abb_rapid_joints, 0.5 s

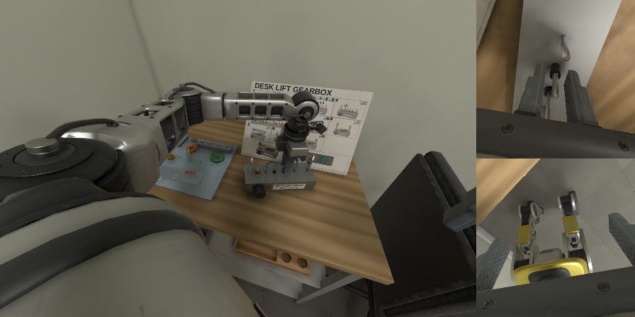R joints 110 34 -71 118 -60 107 -89, 300 -100 324, 0 0 -100, 0 -100 0, 110. L joints 77 44 -81 93 -100 91 7, 477 211 84, 0 0 -100, -67 -74 0, 22. Torso joints 438. Base. Head 45 43. Camera 99 59 467, 52 52 -68, 71 -71 0
T_ROB_R: MoveAbsJ [110.4,33.9,-71.1,117.7,-59.7,107.1,-88.5], vmax, fine, tool0;
T_ROB_R: g_MoveTo 110.0;
T_ROB_L: MoveAbsJ [76.7,43.9,-80.7,93.5,-99.5,90.7,6.7], vmax, fine, tool0;
T_ROB_L: g_MoveTo 21.7;
Set_torso [438.1];
Set_base [0.0,0.0,0.0];
Set_head [45.1,42.9];

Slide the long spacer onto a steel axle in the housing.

T_ROB_R: MoveAbsJ [110.4,33.7,-71.2,117.7,-59.7,107.1,-88.4], vmax, fine, tool0;
T_ROB_L: MoveAbsJ [82.9,47.4,-76.7,96.7,-93.9,98.7,6.5], vmax, fine, tool0;
Set_head [44.9,42.9];
